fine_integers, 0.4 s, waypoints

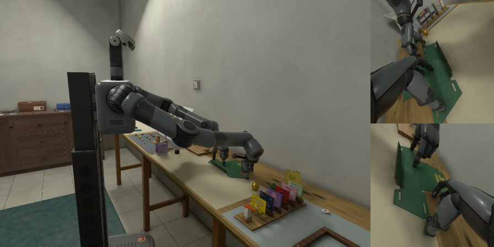R 690 -192 3, 4 6 -100, 41 91 7, 32, tips 16 13 109, 27 79 111, 6 44 75, -13 40 67. L 619 -3 16, 1 -1 -100, -33 95 -1, 61, tips 17 6 123, 28 -98 125, 6 -44 74, -13 -40 65. Base. Camera 111 -1161 518, 24 95 -21, 97 -24 2
69040,-19186,338,6507,30404,1031,3188,1582,1294,10911,2686,7885,11061,560,4378,7500,-1310,4017,6687,61936,-328,1572,-5170,30910,-109,6054,1738,606,12330,2829,-9826,12494,560,-4370,7352,-1314,-4028,6520,0,0,0

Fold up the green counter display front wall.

69178,-18648,1052,6533,30449,1110,3073,1782,1367,10914,2717,7927,11079,560,4376,7570,-1308,3997,6698,61640,-65,42,-5069,31004,86,5867,1635,366,12411,2812,-9656,12517,560,-4374,7334,-1327,-4059,6407,3,-1,14
